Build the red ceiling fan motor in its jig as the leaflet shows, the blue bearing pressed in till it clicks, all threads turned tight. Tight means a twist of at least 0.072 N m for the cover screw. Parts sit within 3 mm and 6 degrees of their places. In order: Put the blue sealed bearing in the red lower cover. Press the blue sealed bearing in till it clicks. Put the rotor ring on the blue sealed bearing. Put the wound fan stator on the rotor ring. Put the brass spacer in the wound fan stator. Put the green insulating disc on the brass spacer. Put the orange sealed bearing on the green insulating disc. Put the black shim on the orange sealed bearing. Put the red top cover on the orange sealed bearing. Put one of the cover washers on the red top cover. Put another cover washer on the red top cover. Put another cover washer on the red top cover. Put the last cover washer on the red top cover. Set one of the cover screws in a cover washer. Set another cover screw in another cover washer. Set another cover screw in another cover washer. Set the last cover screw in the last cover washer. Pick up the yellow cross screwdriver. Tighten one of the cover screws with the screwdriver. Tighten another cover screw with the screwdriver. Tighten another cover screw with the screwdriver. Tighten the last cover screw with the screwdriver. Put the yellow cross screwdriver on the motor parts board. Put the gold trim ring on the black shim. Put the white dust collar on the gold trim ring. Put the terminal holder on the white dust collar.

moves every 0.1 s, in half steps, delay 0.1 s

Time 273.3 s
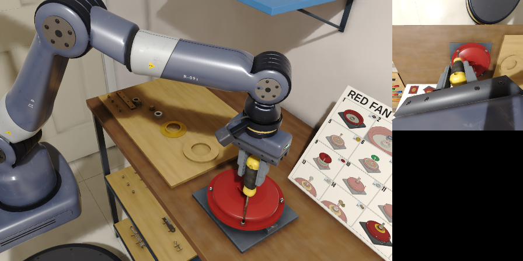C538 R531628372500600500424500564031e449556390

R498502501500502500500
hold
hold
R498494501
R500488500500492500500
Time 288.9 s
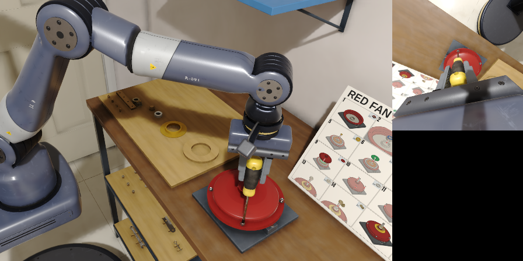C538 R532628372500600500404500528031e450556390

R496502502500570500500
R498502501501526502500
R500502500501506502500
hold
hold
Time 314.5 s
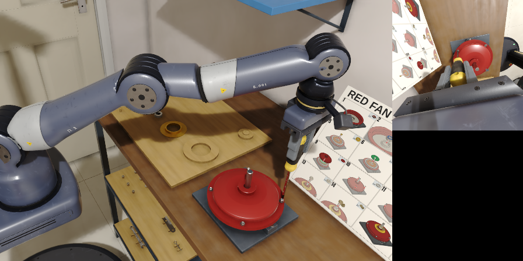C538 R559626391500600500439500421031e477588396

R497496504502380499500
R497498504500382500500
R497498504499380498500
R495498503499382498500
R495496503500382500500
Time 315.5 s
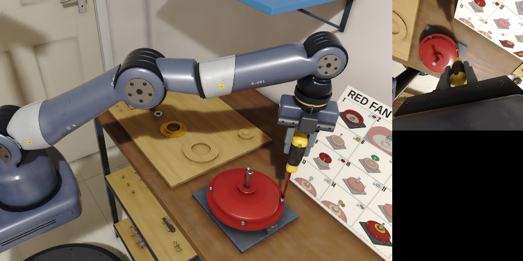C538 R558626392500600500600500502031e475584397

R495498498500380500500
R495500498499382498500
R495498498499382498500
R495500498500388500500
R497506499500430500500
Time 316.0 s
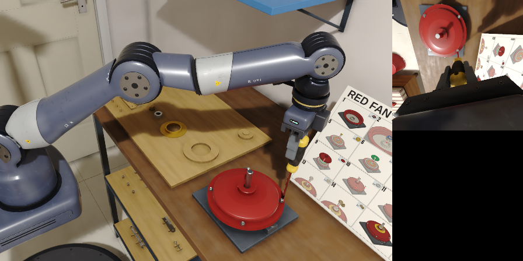C538 R557626392500600500553500585031e474582397

R497512499502482499500
R497506499500546500500
R501506502500594500500
R501504502501616502500
R501504502500620500500
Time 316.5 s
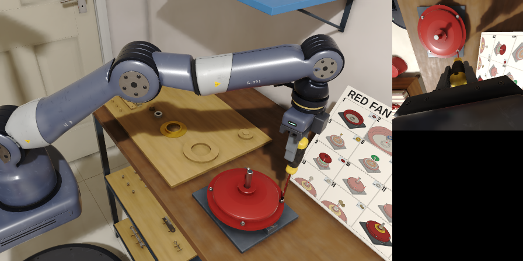C538 R557628392500600500572500569031e474582397

R501504502500622500500
R503504501500622500500
R502504499501622502500
R502504499501622502500
R502504499501622502500
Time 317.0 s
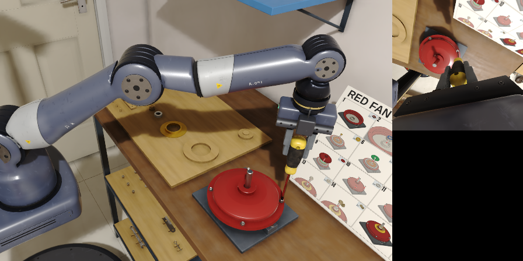C538 R558628392500600500589500454031e475584397

R501504497500620500500
R501504497500620500500
R501504497501622502500
R500504496501622502500
R498504496500620500500
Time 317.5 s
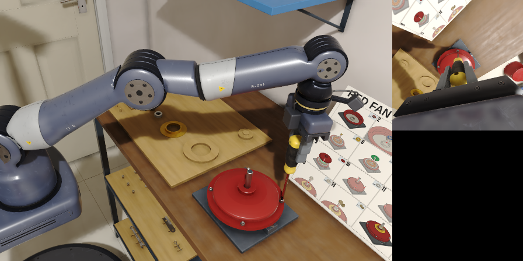C538 R559628391500600500509500400031e476586397

R498504496500622500500
R498504496501620502500
R496504497501622502500
R495504498500620500500
R495504498500620500500
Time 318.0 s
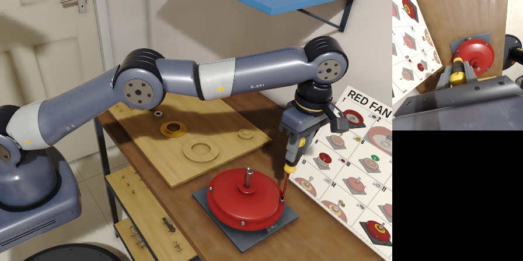C538 R558628391500600500409500459031e475584396

R496504500501622502500
R496504500501622502500
R496502500501612502500
R496502502500572500500
hold
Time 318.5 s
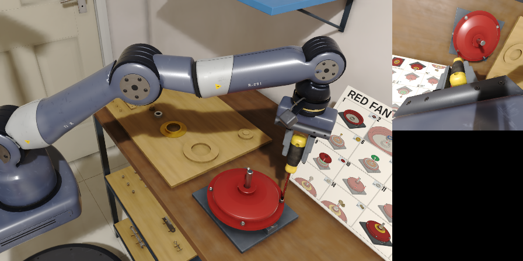C538 R558628391500600500413500549031e474583396

R498502501500506500500
hold
hold
R497494499
R497488499500492500500
R500488500500450500500
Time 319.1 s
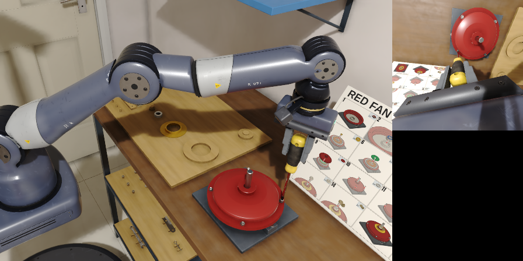C538 R558627391500600500415500553031e474583396

R502494499500406500500
R502498499500386500500
R500498500502382499500
R500496500502380499500
R500496500500382500500
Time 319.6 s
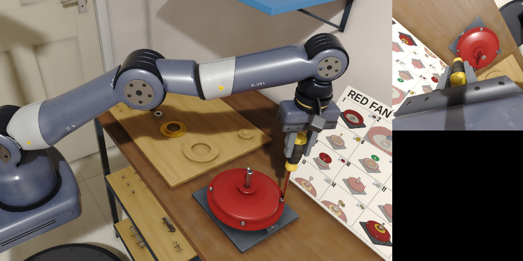C538 R558627391500600500403500476031e476586396

R499498503500382500500
R499500503500380500500
R497498504501382497500
R497498504501380497500
R496496502499382498500
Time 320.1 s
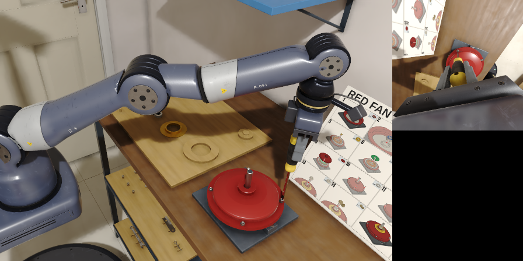C538 R559627391500600500480500402031e477588396

R496498502500380500500
R496498502500380500500
R496498502500382500500
R495498503499382498500
R495498503501380497500
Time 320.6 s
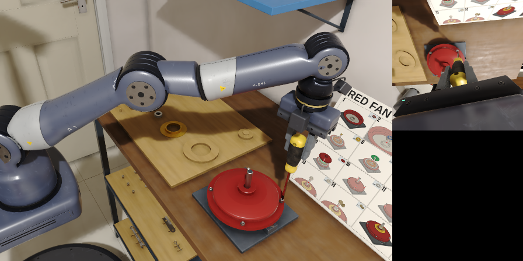C538 R559626392500600500579500439031e477587397

R494496501500382500500
R495498498500382500500
R495498498500380500500
R495496498501380497500
R495500498501380497500
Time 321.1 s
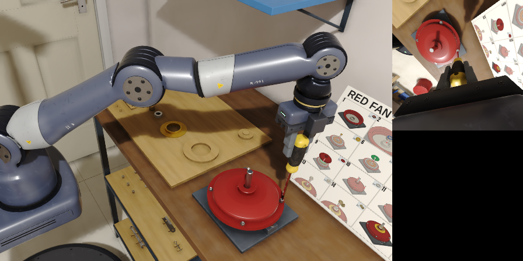C538 R558626392500600500583500555031e475583397

R495500498500390500500
R496506497500430500500
R497512499500484500500
R498506501500546500500
R499506503500594500500
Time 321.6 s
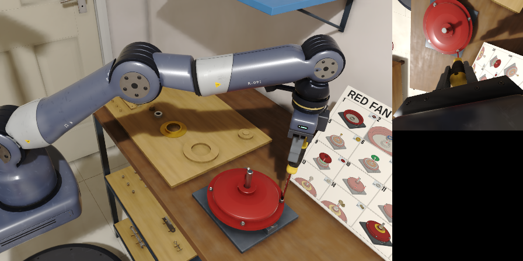C538 R557628392500600500540500591031e474582397

R501504502500616500500
R501504502500622500500
R503504501501620502500
R503504501501620502500
R502504499500622500500
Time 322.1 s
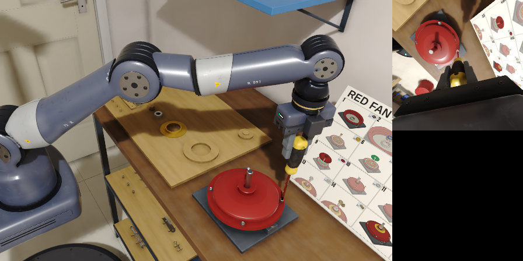C538 R558628392500600500600500509031e475584397

R502504499500622500500
R502504499501620502500
R501504497501622502500
R501504497500622500500
R499504498498620501500
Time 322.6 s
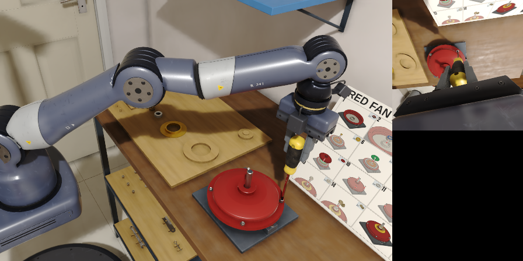C538 R559628392500600500560500420031e475585397

R499504498501620502500
R498504496501622502500
R498504496501620502500
R496504497501620502500
R496502497500622500500
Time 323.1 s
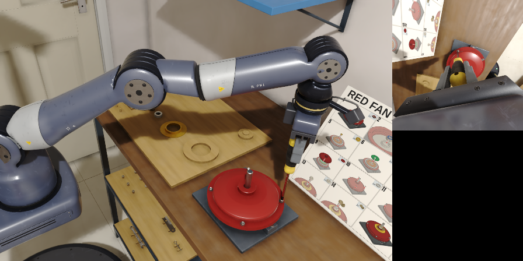C538 R559628391500600500455500411031e476586396

R495502498500622500500
R495502498501622502500
R496502500501624502500
R496502500501620502500
R494502501500612500500
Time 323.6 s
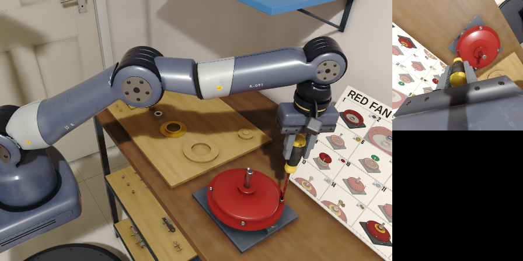C538 R558628391500600500401500514031e475584396

R496502502500570500500
R498502501500526500500
hold
hold
R498494501
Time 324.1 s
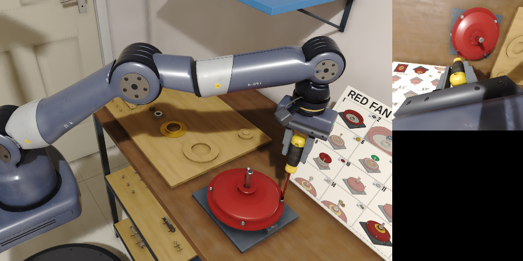C538 R558628391500600500416500554031e474583396

R498488501500492500500
R500486500500450500500
R501492497502406499500
R501498497500386500500
R500498500500382500500
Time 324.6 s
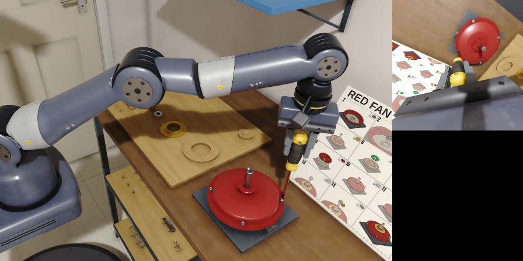C538 R558627391500600500400500509031e475585396

R501498502500382500500
R498498501502380499500
R499498503502380499500
R499496503501380497500
R499500503499382498500
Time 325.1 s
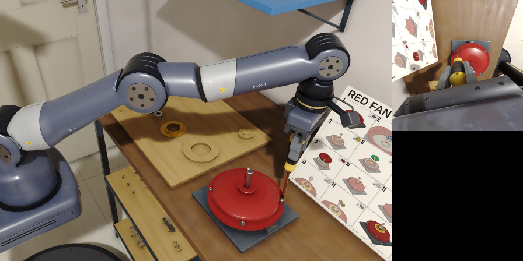C538 R559627391500600500448500414031e477588396

R496496502499380498500
R497498504500380500500
R497498504500380500500
R496500502500380500500
R495496503501380497500
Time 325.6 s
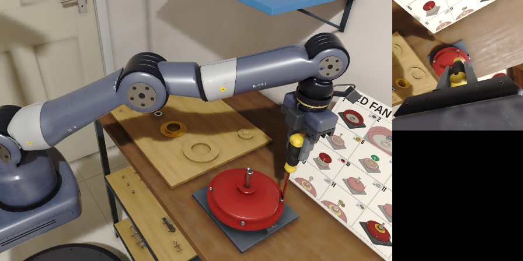C538 R559627392500600500554500416031e477588397

R495496503501380497500
R494496501500380500500
R496498500500382500500
R496498500499380498500
R495496498499380498500
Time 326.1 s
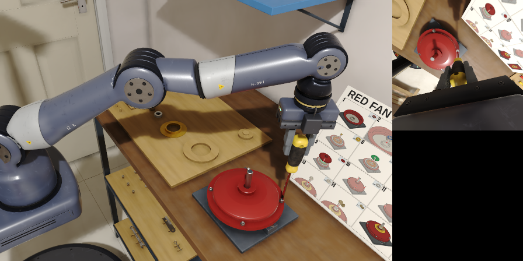C538 R558627392500600500599500513031e476585397

R495498498500382500500
R495500498502382499500
R495502498502388499500
R495506498499430498500
R497510499499484498500
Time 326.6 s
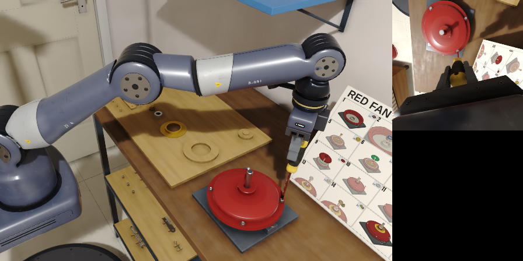C538 R557627392500600500538500593031e474583397

R498506501500546500500
R501506502501594502500
R501504502501616502500
R501504502500620500500
R501504502500620500500
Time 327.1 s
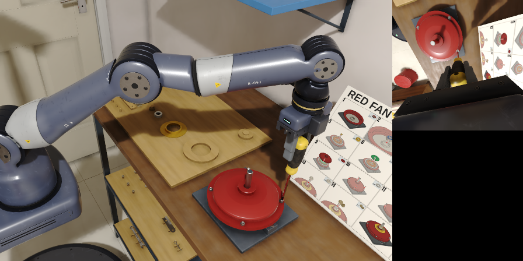C538 R558628392500600500591500541031e474582397

R503504501501622502500
R502504499501620502500
R502504499500620500500
R501504497500620500500
R501504497501622502500
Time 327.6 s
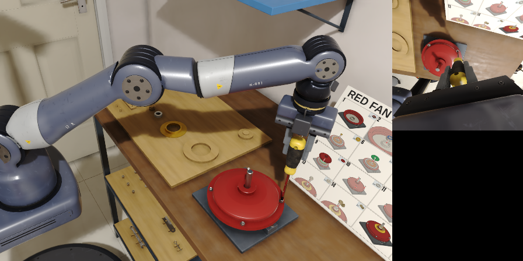C538 R558628392500600500583500445031e475584397

R501504497501622502500
R499504498498622501500
R498504496500622500500
R498504496501620502500
R498504496501620502500
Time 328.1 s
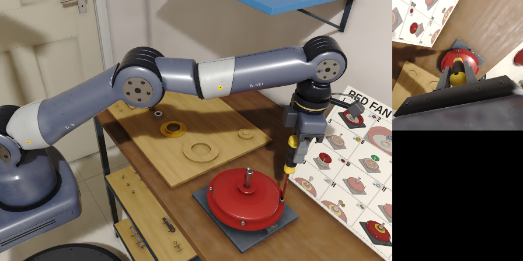C538 R559628391500600500486500401031e475585397

R496502497501622502500
R496502497500622500500
R495502498500622500500
R496502500500622500500
R496502500501618502500
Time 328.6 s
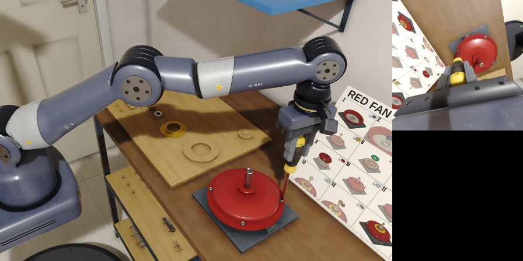C538 R558628391500600500404500470031e475584396

R496502500501618502500
R496502500501612502500
R496502500500572500500
hold
R498502501500504500500
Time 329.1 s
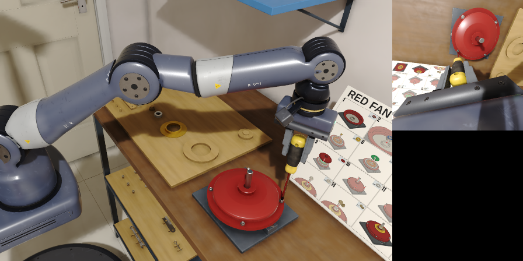C538 R558628391500600500415500553031e474583396

hold
hold
R497494499
R497488499500492500500
R500488500500450500500
R502494499500406500500
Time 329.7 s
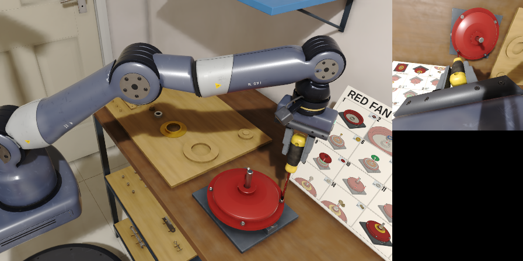C538 R558627391500600500415500552031e474583396

R502496499502386499500
R500496500502380499500
R500498500500382500500
R500498500499382498500
R499498503500380500500
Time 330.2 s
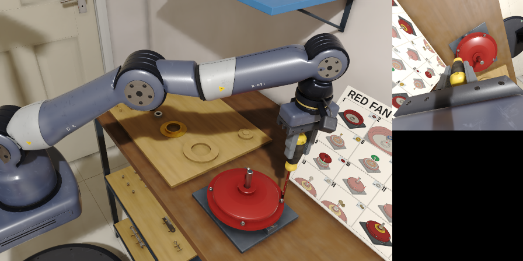C538 R559627391500600500416500445031e476587396

R497496504500380500500
R499500503500382500500
R498496501501380497500
R496498502502380499500
R495496503500382500500
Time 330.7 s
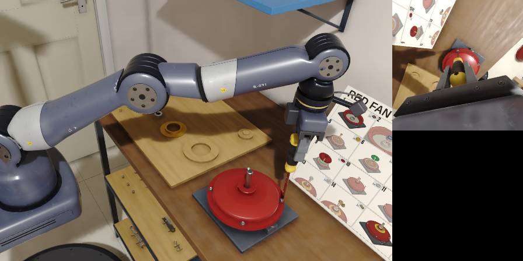C538 R559627391500600500513500401031e477587396

R497500504500380500500
R495498503501380497500
R494498501501382497500
R494496501499382498500
R496498500500380500500
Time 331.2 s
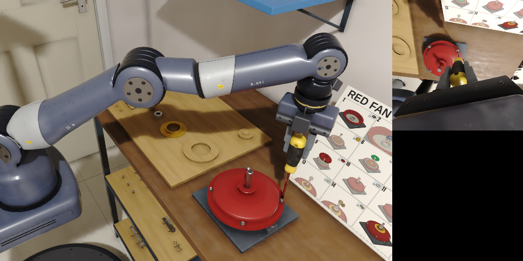C538 R558627392500600500591500458031e475585397

R496498500500380500500
R495498498499382498500
R495496498499382498500
R495498498500380500500
R496502497502390499500
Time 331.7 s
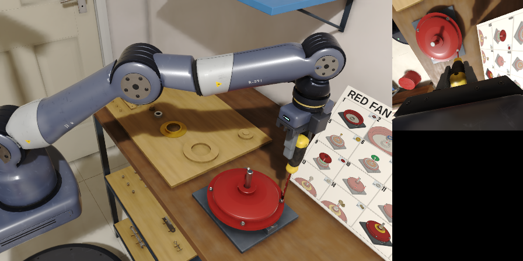C538 R558627392500600500570500572031e474583397

R497508499502430499500
R497510499500482500500
R498506501500546500500
R499506503500594500500
R499504503500616500500
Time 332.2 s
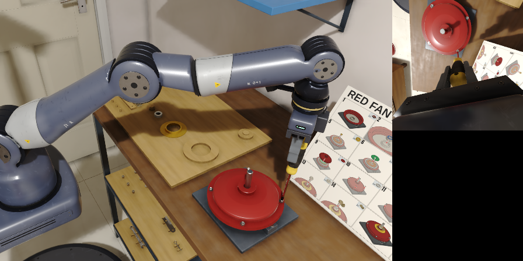C538 R557628392500600500548500588031e474582397

R501504502500622500500
R503504501501622502500
R503504501501620502500
R502504499500622500500
R500504500500622500500
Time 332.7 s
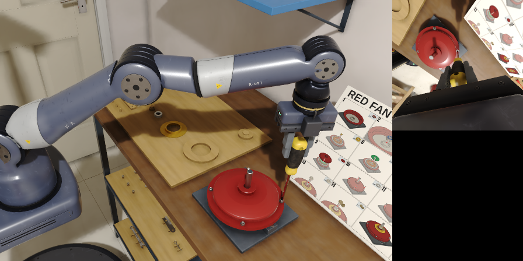C538 R558628392500600500600500498031e475583397

R502504499501622502500
R501504497501622502500
R501504497501622502500
R499504498500620500500
R499504498500622500500
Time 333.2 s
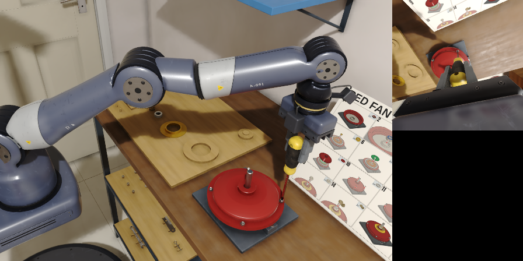C538 R559628392500600500541500409031e476585397

R498504496501622502500
R498504496501622502500
R496502497501620502500
R496502497500622500500
R495502498500622500500
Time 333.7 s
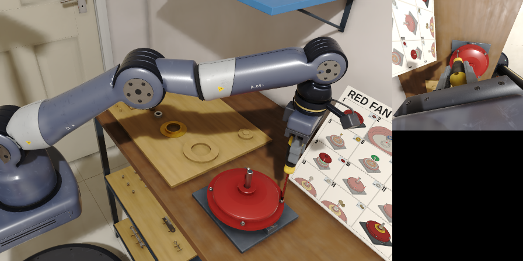C538 R559628391500600500436500423031e476585396

R496502500500620500500
R496502500501622502500
R496502500501620502500
R496502500501610502500
R496502502500570500500
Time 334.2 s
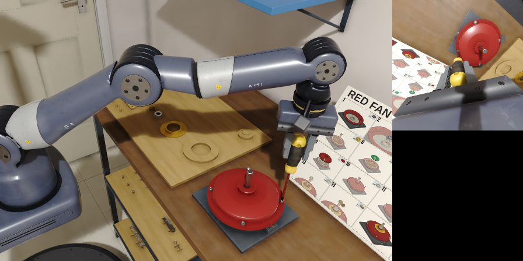C538 R558628391500600500403500526031e474583396

hold
R498502501500504500500
hold
hold
R497494499
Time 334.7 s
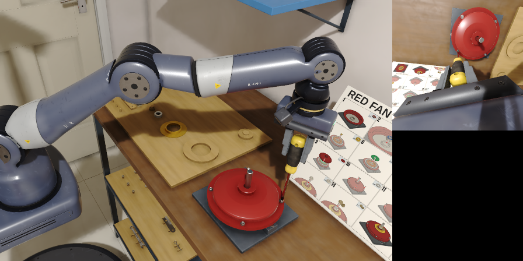C538 R558628391500600500416500554031e474582396

R497488499500492500500
R500488500500450500500
R500492500500406500500
R502496499502386499500
R500498500502380499500
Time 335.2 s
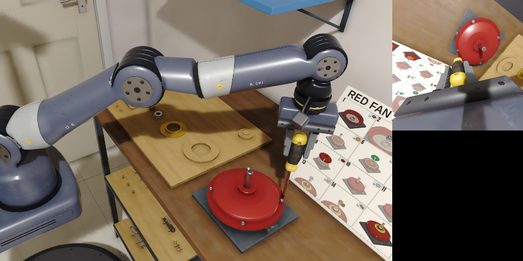C538 R558627391500600500400500498031e475585396

R500500500500382500500
R500496500499382498500
R498498501500380500500
R499498503500382500500
R499498503502382499500
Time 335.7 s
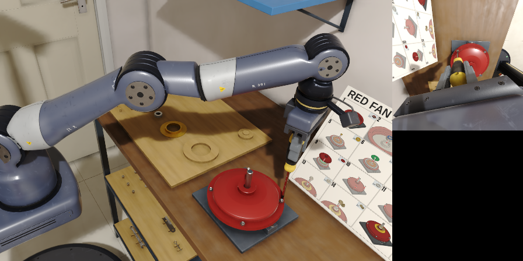C538 R559627391499600500448500414031e476587396

R497498504502380499500
R496498502499380498500
R497498504499380498500
R495496503500382500500
R495498503500380500500
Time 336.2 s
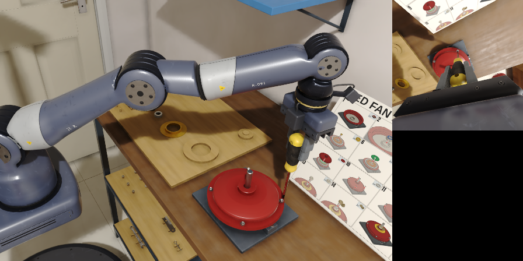C538 R559627392500600500555500416031e476586397

R496498502502380499500
R496498500502382499500
R495498498499382498500
R494496501499380498500
R494496501499378498500
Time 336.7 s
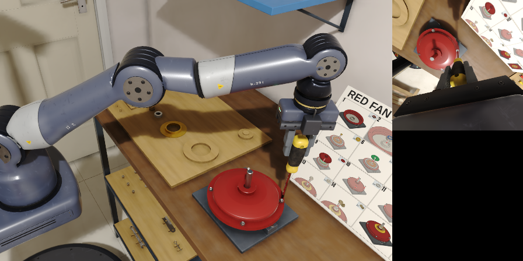C538 R558627392500600500599500512031e475585397

R495498498502380499500
R496498497502380499500
R496502497500388500500
R496508497499430498500
R497510499499484498500
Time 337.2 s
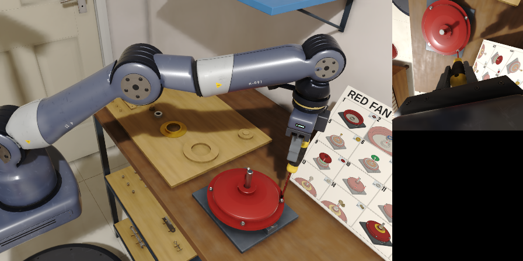C538 R557628392500600500538500593031e474583397

R498506501500544500500
R499502503501588502500
R499500503501606502500
R497498504500610500500
R499498503500614500500
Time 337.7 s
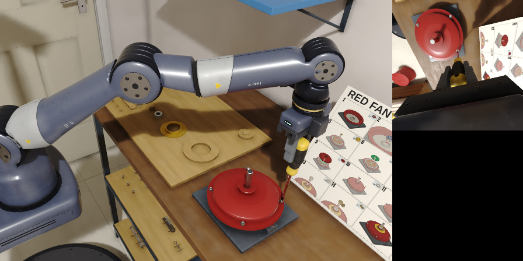C538 R558629392500600499589500545031e474582397

R501498502503612501500
R500498500503612501500
R500498500502612499500
R500498500502610499500
R500498500502612499500
